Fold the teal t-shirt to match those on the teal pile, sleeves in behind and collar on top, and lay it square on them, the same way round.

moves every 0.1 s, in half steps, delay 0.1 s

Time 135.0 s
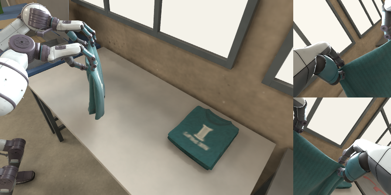C542 R438621429550585516581448526001t526549651i536570654m506570654e368622304 L427620481552585507416552489003t520450651i531428654m506426654e312621566

B505486505
B506484506
B506482506
B507481506
B507480507
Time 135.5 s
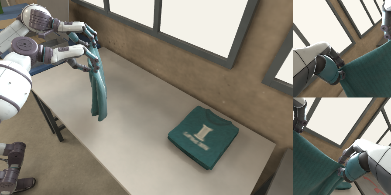C542 R442621426550585517581448528001t526549651i536570654m506570654e374622299 L430620477552585508416552487003t519450651i531428654m506426654e314621560

B508478507
B508477508
B509476508
B509475508
B509473509
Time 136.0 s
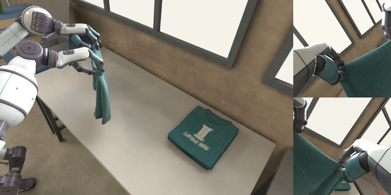C542 R448621421549585518580448530001t526549651i536570654m506570654e384622293 L435620472552585509416552485003t519450651i531428654m506426654e317621552

B510472510
B510471510
B511470510
B511469510
B512468511
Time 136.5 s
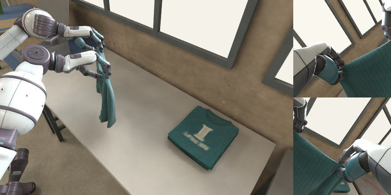C542 R456621415548585520579448533001t527549651i536570654m506570654e397622284 L441620465551585511417552482003t519450651i531428654m506426654e320621541

B512467511
L500500500 B512466511
B512465512
B513464512
B513464512
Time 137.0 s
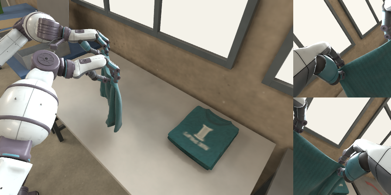C542 R466621408547585522577448536001t527549651i536570654m506570654e412622275 L449620458551585513418552478003t519450651i531428654m506426654e325621528

B513463512
B514462513
B514461513
B514461513
B514461514
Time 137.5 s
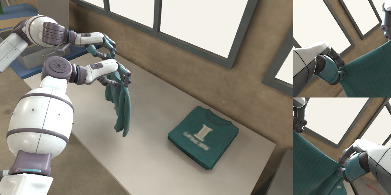C542 R478621401546585524576448540001t527549651i536570654m506570654e430622266 L458620450550585515419553475003t519450651i531428654m506426654e331621514

B515460514
Rt500532485 B515459514
B515459513
R502500498 B514459514
B515459514
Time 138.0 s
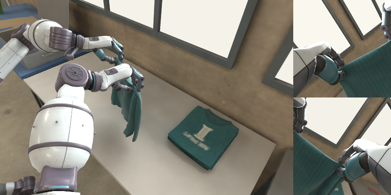C542 R491621394545585526573448543001t527549651i536570654m506570654e449622256 L468620442549585518420552471003t519450651i531428654m506426654e338621500

B515458514
B515458514
B515458514
B515458514
B515458514
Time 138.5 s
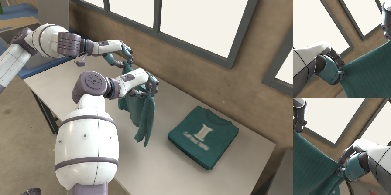C542 R504621387544585529571448547001t527549651i536570654m506570654e470622248 L479620434548585520422552466003t519450651i531428654m506426655e346621485

B515458514
B515458514
B515459514
B515459514
B515459514
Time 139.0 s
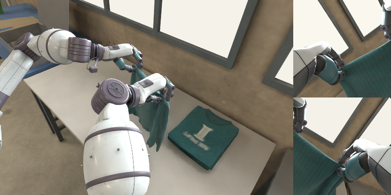C542 R518621381542585531569448551001t527549651i536570654m506570654e491622240 L491620426547585523424553462003t518450651i531428654m506426655e355621471

B515459514
B515460514
B514460513
B514460513
B514461513
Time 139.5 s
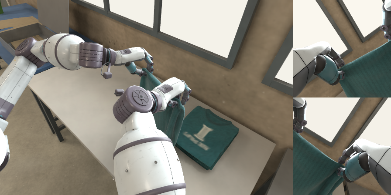C542 R532621376540585533566448554001t527549651i536570654m506570654e512622234 L502620420546585525426552458003t518450651i531428654m506426655e364621457

B514462513
B513463513
B513463513
B513464512
B513465511
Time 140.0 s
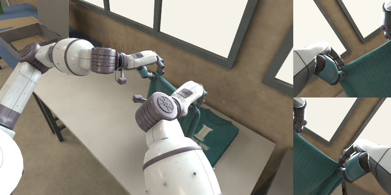C542 R545621372539585535563448557000t527549651i536570654m506570654e532622229 L513620415545585528428552455003t518450651i531429654m506426655e373621445

Rt500532485 B512466511
B512466512
B512467511
Ri493477490 B512469511
B511470510
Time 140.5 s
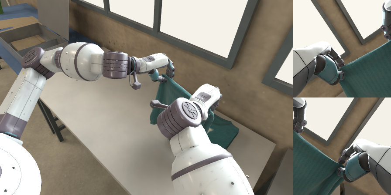C542 R556621369537585537561448560000t527549651i536570654m506570654e550622226 L523620410544585529430553452002t518450651i531429654m506426655e383621435

Rt500532485 B510470510
Ri504475489 B510471509
B510473509
Rm500491496 B509474509
B509475509
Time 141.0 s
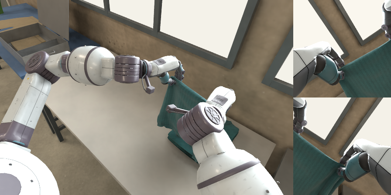C542 R567621366536585538558448562000t527550651i534571655m507566653e566622223 L532620406542585531432553449002t518450651i531429654m506426655e391621426

Rt499531485i492476490 B508477508
Rt499532485 B508478507
Ri491477490m501492496 B507479507
Ri488480491m501491496 B507480507
B506482506
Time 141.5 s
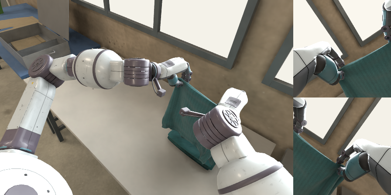C542 R575621365535585539557448564000t527551652i541567654m506565652e578622222 L539620404541585532433552447002t518450651i531429654m506426655e397621419

Rt500532484i491477489 B506484505
Ri500473487 B506485505
Rt502532484 B505486505
B504487505
B504489504
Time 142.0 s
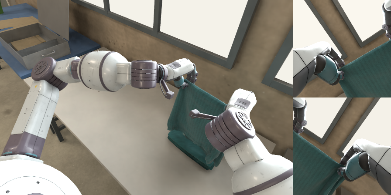C542 R581621364534585540555448565000t525551651i530572655m506564652e587622221 L544620402541585533434552446002t518450651i531429654m506426655e402621415

B503490503
B503492502
B502494502
B502495502
hold
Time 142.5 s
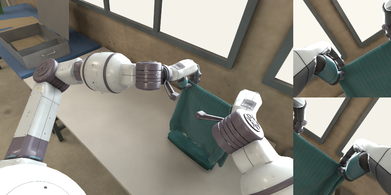C542 R584621364534585540555448566000t526551651i530571655m506564652e591622220 L547620401540585534435552445002t518450651i531429654m506426655e404621412

B501498501
hold
hold
hold
hold
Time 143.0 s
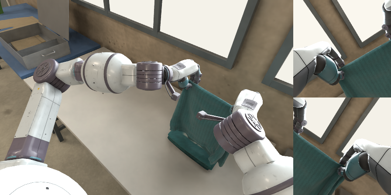C542 R585621364533585540554448566000t526551651i530571655m506564652e592622221 L547620401540585534435552445002t518450651i531429654m506426655e405621412

hold
hold
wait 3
R506498511 L506498511
R514496522 L511498520
R519498529 L517498530
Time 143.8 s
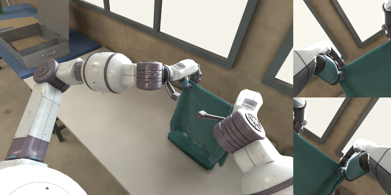C542 R585621364533585540554448566000t526551651i530571655m506564652e592622221 L548620402540585534435553445002t518450651i531429654m506426655e405622412

R521498533 L520498533
R522496535502498500500 L522494535502498500500t508468486
R522494537 L522494535e512500500
R526494538 L524496537e512496498
R527494542502500498500 L527496542
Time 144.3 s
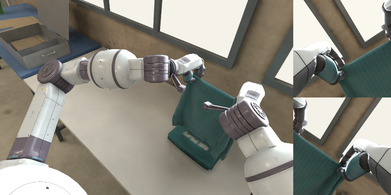C542 R590620374533585541554448566000t526551651i530571655m506564652e592622228 L553619411540585534435552445002t517450651i531429654m506425655e409622412

R530496546 L530496546502498498500t508468485i498523490m501515493
R534496547 L530496548
R534498549504500499500e495498533 L534498547e520506501
R536498549 L536498547502500498500e522502498
R538496549504498497500 L536498547e526502498
